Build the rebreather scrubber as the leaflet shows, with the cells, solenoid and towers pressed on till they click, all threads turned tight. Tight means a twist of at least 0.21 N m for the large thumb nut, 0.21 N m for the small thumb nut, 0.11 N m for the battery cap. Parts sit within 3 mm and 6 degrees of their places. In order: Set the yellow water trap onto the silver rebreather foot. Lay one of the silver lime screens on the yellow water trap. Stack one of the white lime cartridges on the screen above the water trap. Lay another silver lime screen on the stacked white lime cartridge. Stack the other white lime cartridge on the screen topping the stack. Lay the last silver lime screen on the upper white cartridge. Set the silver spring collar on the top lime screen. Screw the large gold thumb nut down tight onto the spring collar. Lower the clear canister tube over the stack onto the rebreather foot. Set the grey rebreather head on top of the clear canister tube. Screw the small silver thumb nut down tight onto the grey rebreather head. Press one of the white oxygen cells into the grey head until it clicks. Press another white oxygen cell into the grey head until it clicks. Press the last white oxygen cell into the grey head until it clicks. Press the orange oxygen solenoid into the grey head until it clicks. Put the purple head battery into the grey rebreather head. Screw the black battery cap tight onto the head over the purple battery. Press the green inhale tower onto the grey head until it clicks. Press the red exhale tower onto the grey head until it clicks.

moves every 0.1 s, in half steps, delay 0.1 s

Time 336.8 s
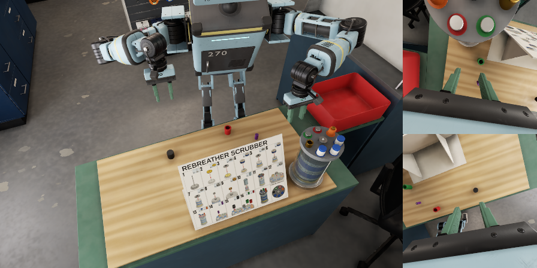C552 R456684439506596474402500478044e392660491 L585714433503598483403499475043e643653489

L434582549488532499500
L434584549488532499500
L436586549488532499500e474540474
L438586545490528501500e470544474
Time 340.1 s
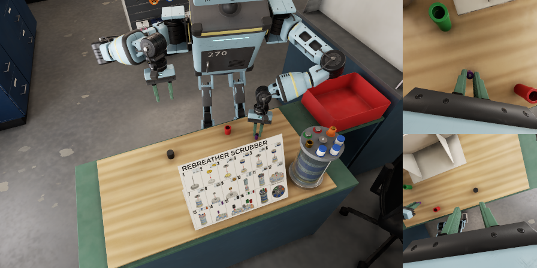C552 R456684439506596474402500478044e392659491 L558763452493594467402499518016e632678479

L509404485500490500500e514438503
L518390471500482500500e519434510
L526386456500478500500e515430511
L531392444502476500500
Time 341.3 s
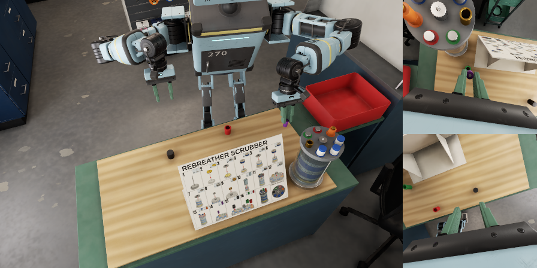C552 R456684439506596474402500478044e392659492 L579698417507594467403498474016e634645483

L547424414e471480488
L547436414e462486479
L542474427e468500479
L530514448e478514480
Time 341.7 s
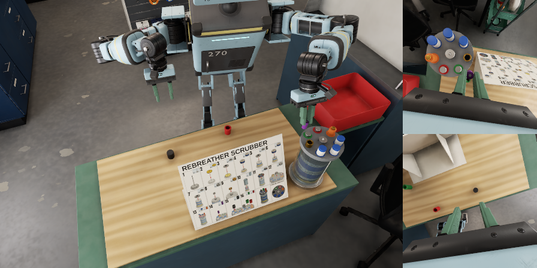C552 R456684439506596474402500478044e392659492 L589683399507594467404498474016e627642480

L516526473e491512489
L505520492e500510496
L500512500e502506498
hold
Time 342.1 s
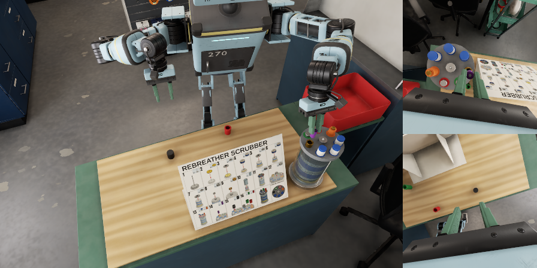C552 R456684439506596474402500478044e392659492 L592687394507594467404498474016e626644478

hold
hold
L502522498502498496500
L502542498502500494500
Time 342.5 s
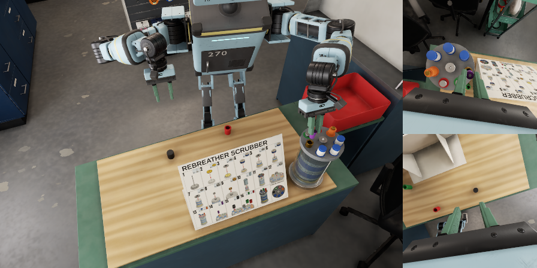C552 R456684439506596474402500478044e392659492 L592689394508594467404499473016e626645478

L500538498
L500516500500500498500
L500504500
hold
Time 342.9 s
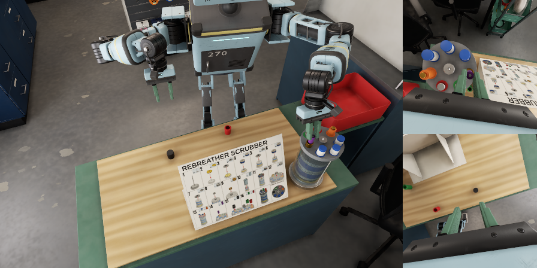C552 R456684439506596474402500478044e392659492 L592694394510594468404502473016e626647477

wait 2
L500502500
L498502502
L498506502498500502500
L500508500
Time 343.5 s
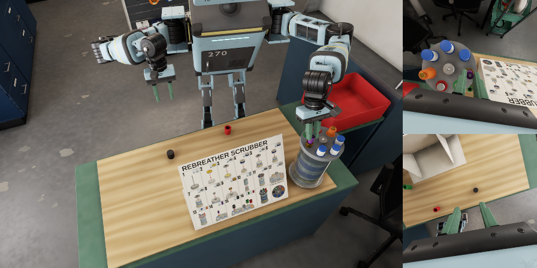C552 R456684439506596474402500478044e392659492 L592695394510594468404501473016e626648477

L502510500
L502514500
L500500500500500500500
hold
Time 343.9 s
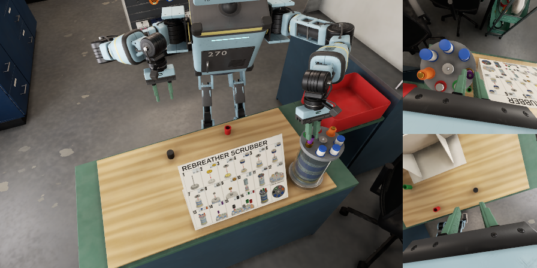C552 R456684439506596474402500478044e392659492 L592695394509594466404500473016e627648478

hold
hold
L500500500
hold
L500500500502500498500
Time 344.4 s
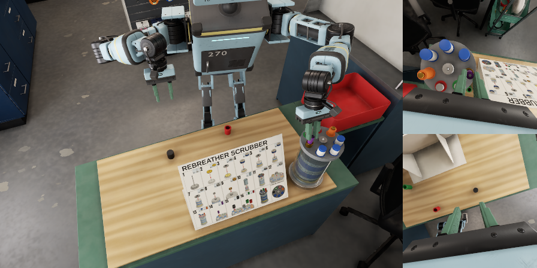C552 R456684439506596474402500478044e392659492 L592695394509594467404500473016e627648478

hold
L500500500
hold
L502500498
hold
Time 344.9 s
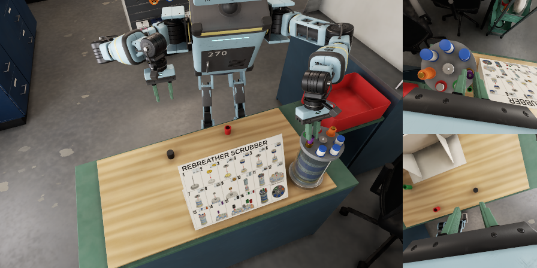C552 R456684439506596474402500478044e392659492 L592695394510594467404501473016e626648477

L502502500
hold
L500500502
hold
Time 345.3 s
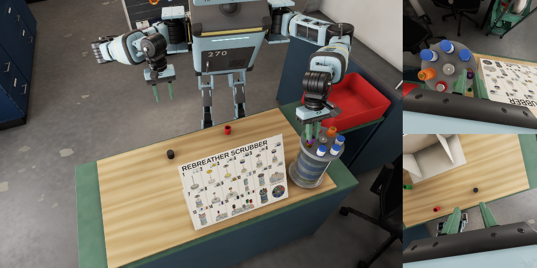C552 R456684439506596474402500478044e392659492 L592695394510594467404501474016e626648477

L498500502
hold
L498500500
L498500498
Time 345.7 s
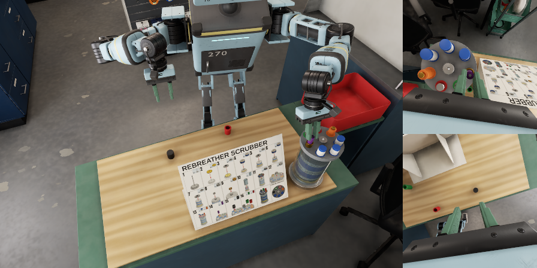C552 R456684439506596474402500478044e392659492 L592695394510594467404501473016e626648477

hold
L500500498
hold
L502502500
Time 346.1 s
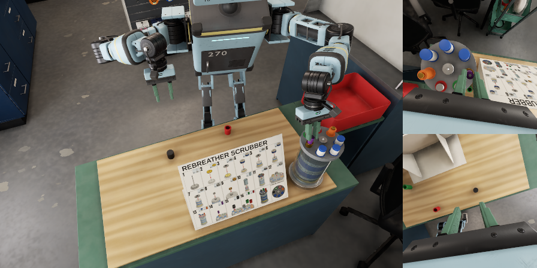C552 R456684439506596474402500478044e392659492 L592695394510594468404501473016e626648477

hold
L500506502
L500508502
L500510500
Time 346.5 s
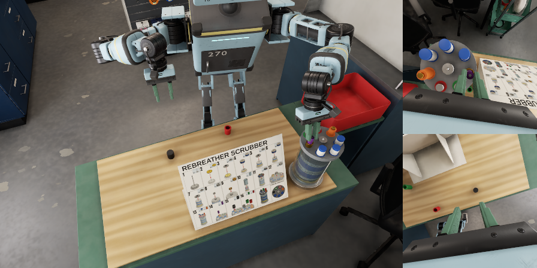C552 R456684439506596474402500478044e392659492 L592697394510594467404501474016e626649477

L500510500
L500510500
L500508500
L500508500
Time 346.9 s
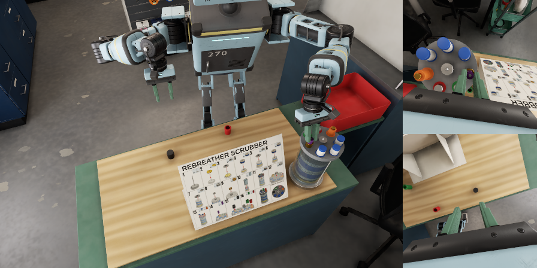C552 R456684439506596474402500478044e392659492 L592699394510594467404501473016e627650477

L500510500
L500510500
L500510500
L500512500
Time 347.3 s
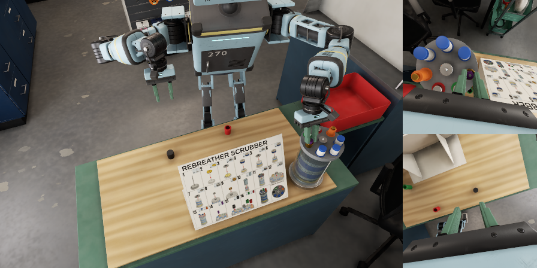C552 R456684439506596474402500478044e392659492 L592700394510594467404501473016e627651477

L500516500
L500500498500500500500
L500500500502500500500
hold
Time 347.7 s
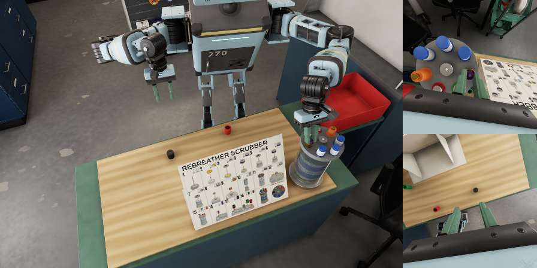C552 R456684439506596474402500478044e392659492 L592700394510594467404501473016e627651477

hold
hold
hold
L500502498500500500520
L500500500
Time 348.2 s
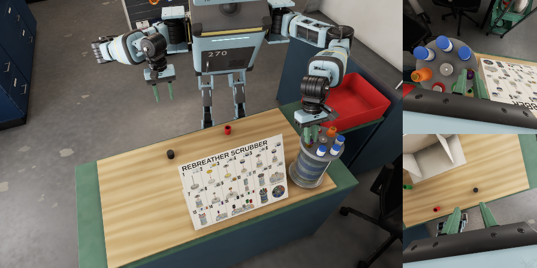C552 R456684439506596474402500478044e392659492 L592700394510594467404501473016e627651477

hold
hold
hold
hold
R506502472502500500508 L500468500
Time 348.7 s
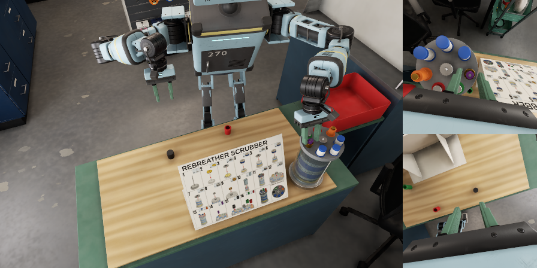C552 R456684439506596474402500478044e392659492 L592700394510594467404501473036e627651477

R511506441504498500500 L502436506
R517520417506496502500 L511426539502506502500
R521538411508496503500 L524434578504512502500e562468549
R524566432508496503500 L532446603506516502500e579474567
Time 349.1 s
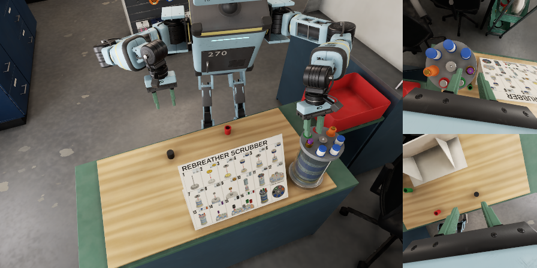C552 R458687425505597478403500476052e400660481 L594688400508594467403500476036e633645483

R519590459508496503500 L533462615506520502500e580486573
R511606493508496503500 L532474621506522502500e580498579
R505608518510496503500 L534478621508520503500e574504582
R500610530510496503500 L534484621508520503500e565508584
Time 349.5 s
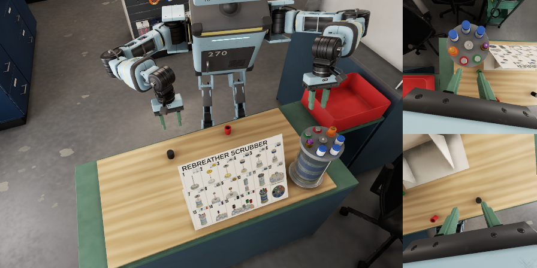C552 R462707419504599485404500473052e403668478 L600679425502595470400499491036e651643500

R495610534510496503500 L533492619508518501500
R486608529510496503500e489534515 L528504599506514500500
R476608522510496503500e491530513 L520516570504510500500
R467606515510496503500 L511520539
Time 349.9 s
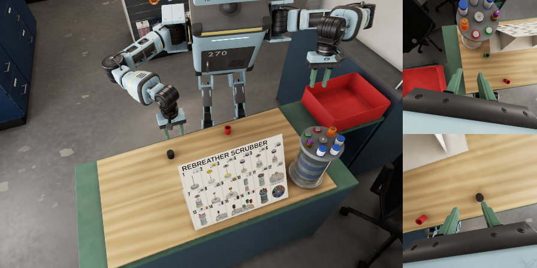C552 R460728425502600492404499471052e401674480 L606678446498596473400499502036e659646513

R459600509508496503500 L505518516504502500500
R462580501506496502500 L502512504
R468562497 L500506502
R482538499
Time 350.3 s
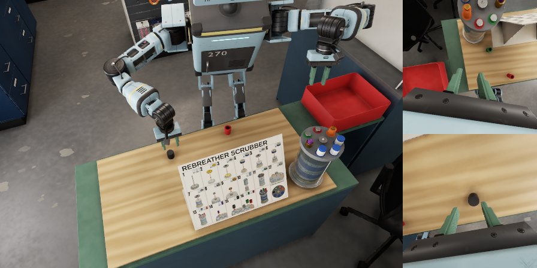C552 R452751427499600499405499467052e400682483 L608682451497597474400499505036e662649517

R492520499
R500508500
R502504500 L500502500
hold
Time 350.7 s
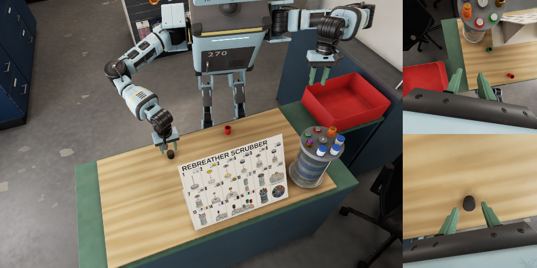C552 R450755427499600499405499467052e400684483 L608682451497597474400499505036e662649517

hold
hold
R502520504
R501542508502500498500
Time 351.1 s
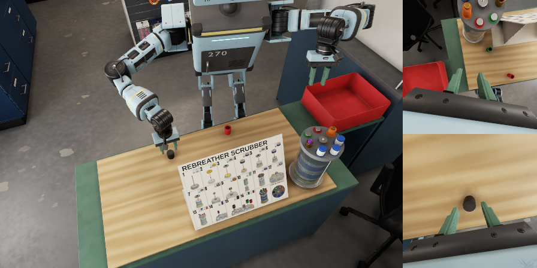C552 R450757427499600499405499467052e400684483 L608682452497597474400499505036e662649517

R500544506
R500532502
R502520500
R500510500
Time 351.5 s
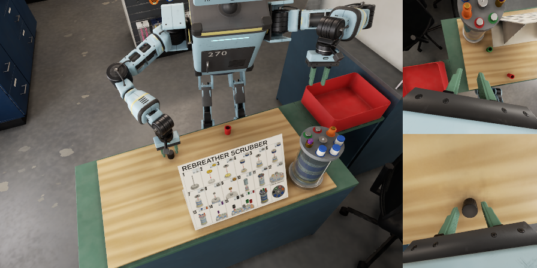C552 R450765428500600500405500467052e401687483 L608682451498597475400499505036e662649517

hold
hold
hold
R500500500500500500473
hold
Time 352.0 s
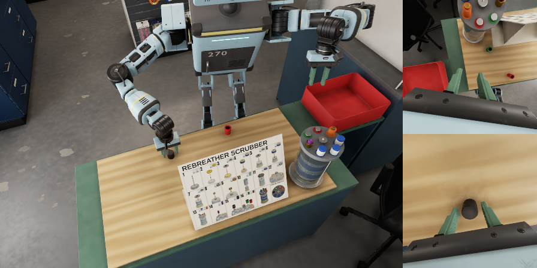C552 R450765428500600500406500467052e401688483 L608682451498597474400499505036e662649517

hold
hold
hold
hold
R500500500500500500490
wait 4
R500470500e494480500
R502434496
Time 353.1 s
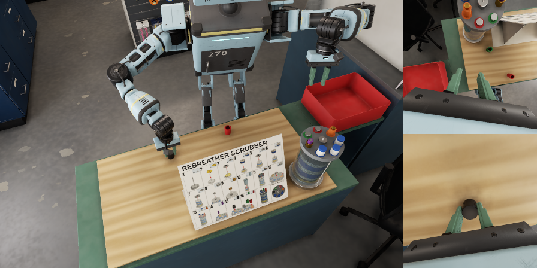C552 R450765428500600500406500467032e401686483 L608682451498597475400499505036e662649517

R506406480
R509394465
R512388451
R514390445e527458466
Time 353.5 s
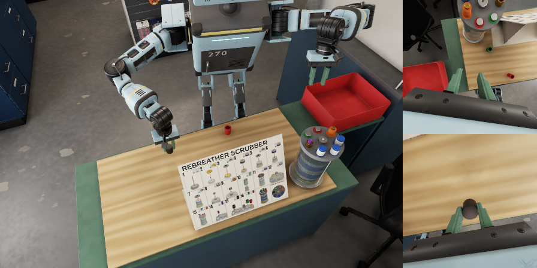C552 R452743423500600500405500467032e402678480 L608682452498597474400499505036e662649517

R517394443e535456461
R517394441e541456459 L500500500
R515394439
R515394437
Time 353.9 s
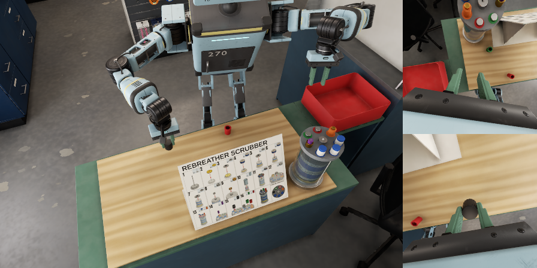C552 R455719410500600500405500467032e411669471 L608682451498597475400499505036e662649517

R517396439498502500500
R517396441
R512408447
R512422455500500502500
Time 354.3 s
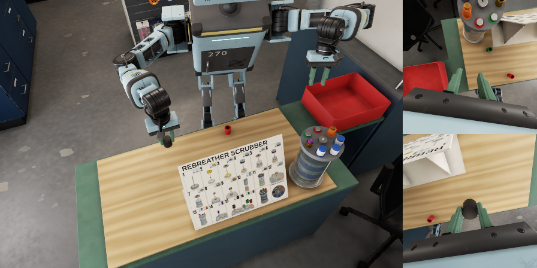C552 R458699399501600500405501468032e422661465 L608682451498597475400499505036e662649517

R509442467
R506458476
R501480486
hold
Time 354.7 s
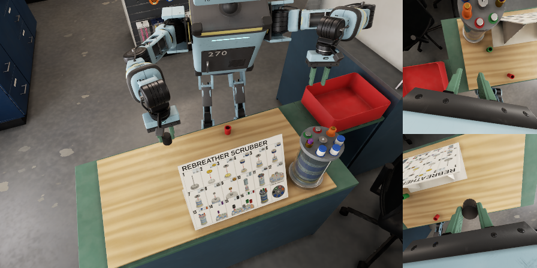C552 R460686391500600500405500468032e434653460 L608682451498597475400499505036e662649517

hold
R500500500
hold
B500500506
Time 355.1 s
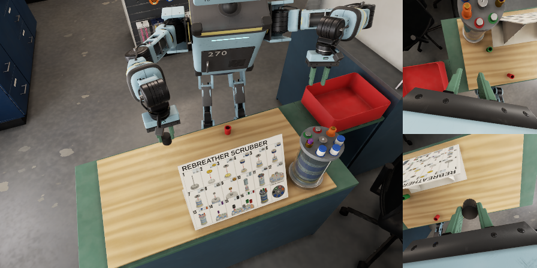C552 R460685390500600500405500468032e436652460 L608682451498597475400499505036e662649517

B500501517
B500501529
B500501540
B500501551
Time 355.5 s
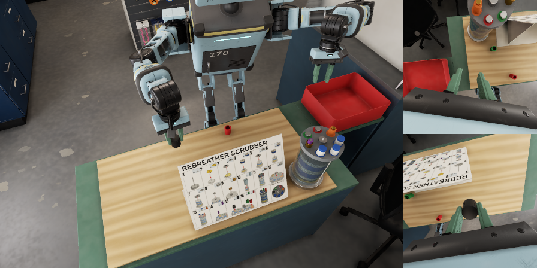C552 R471685387500600500407500462032e441652456 L615682457499597474400499498036e664649524

B500502560
B500502566
B499502571
B499502574
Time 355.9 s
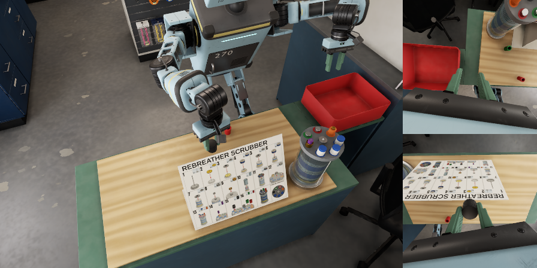C552 R511685380500600500418500443032e468652440 L636682479505597475403499477036e669649558

B500502577
B500502576
B500502573
B500502569
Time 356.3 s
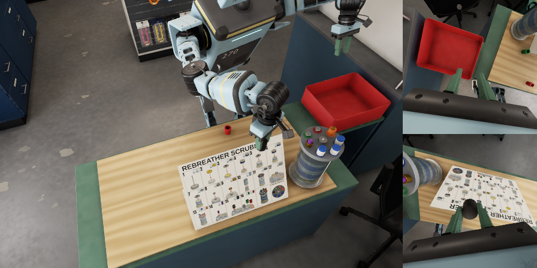C552 R553685382500600500433500426032e497652431 L652682508510597476411499455036e667649592

B500502564
B499502555
B499501546
B500501536
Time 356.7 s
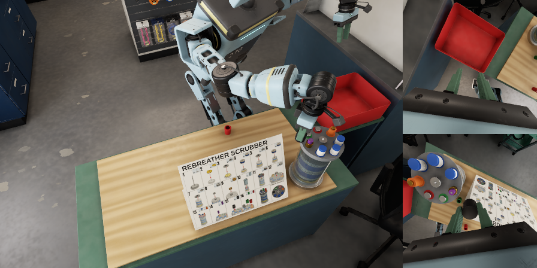C552 R584685391500600500447500415032e521652429 L659682531514597478420498440036e659649617

B500500524
B500500512
hold
hold
